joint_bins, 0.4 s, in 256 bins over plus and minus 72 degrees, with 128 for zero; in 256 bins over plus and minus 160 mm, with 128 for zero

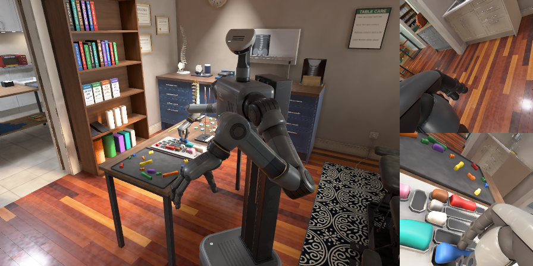R joints -34 41 42 72 95 -69 -80, 173 -671 48, 5 4 -100, 97 24 6, 0, tips 16 33 123, 24 56 124, 6 45 64, -14 42 56. L joints -7 48 37 133 60 -99 11, 422 454 399, 0 0 -100, -100 0 0, 96, tips 17 13 122, 29 -106 123, 6 -107 125, -18 -107 121. Torso joints 728. Base. Camera 586 1006 833, -28 -87 -39, -95 31 -1

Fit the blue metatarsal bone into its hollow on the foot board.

127 127 127 131 125 131 133 2 128 128 128 128 128 128 128 128 128 128 129 128 128 128 128 128 128 128 128 255 128 128 128 128 128 128 128 128 128 128 128 128 128 128 128 128
